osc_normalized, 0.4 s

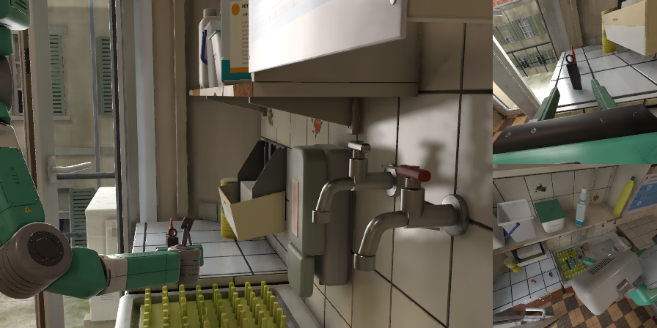R 263 -376 88, 98 3 -17, 3 -100 0, 60. Base. Camera -1014 -336 493, 98 -17 -14, -17 -99 0

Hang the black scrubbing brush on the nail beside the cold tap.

[0.000, 0.000, 0.000, 0.000, 0.000, 0.000, -0.10, 0.261, 0.000, 0.000]
